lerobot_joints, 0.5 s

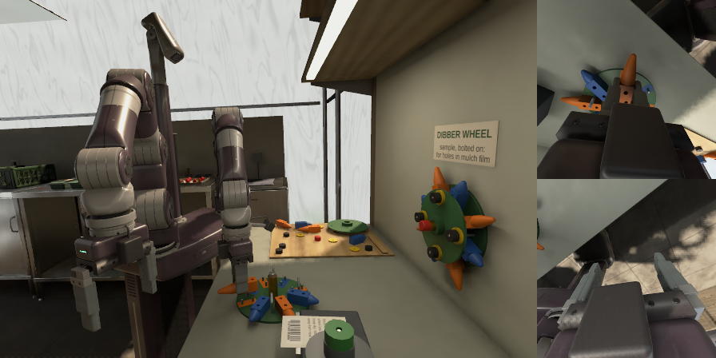R joints 52 -14 34 113 0 47 -52, 229 -402 147, 1 0 -100, 0 -100 0, 94. L joints -55 26 23 88 0 43 -80, 302 -155 58, 0 0 -100, -71 71 0, 24. Torso joints 615. Base. Camera 634 -662 403, -43 89 -15, 90 43 -4
{"right_j1.pos": 51.6, "right_j2.pos": -14.1, "right_j3.pos": 33.7, "right_j4.pos": 113.2, "right_j5.pos": 0.2, "right_j6.pos": 46.6, "right_j7.pos": -51.8, "right_grip.pos": 100, "left_j1.pos": -54.8, "left_j2.pos": 25.7, "left_j3.pos": 23.4, "left_j4.pos": 88.5, "left_j5.pos": 0.2, "left_j6.pos": 42.6, "left_j7.pos": -80.5, "left_grip.pos": 25, "t1.pos": 614.6, "forward.pos": 0.0, "left.pos": 0.0, "turn_left.pos": 0.0}

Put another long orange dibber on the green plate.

{"right_j1.pos": 51.6, "right_j2.pos": -14.1, "right_j3.pos": 33.7, "right_j4.pos": 113.3, "right_j5.pos": 0.2, "right_j6.pos": 46.6, "right_j7.pos": -51.7, "right_grip.pos": 100, "left_j1.pos": -54.7, "left_j2.pos": 26.3, "left_j3.pos": 24.1, "left_j4.pos": 88.7, "left_j5.pos": 0.2, "left_j6.pos": 40.9, "left_j7.pos": -80.6, "left_grip.pos": 0, "t1.pos": 614.6, "forward.pos": 0.0, "left.pos": -0.1, "turn_left.pos": 0.0}
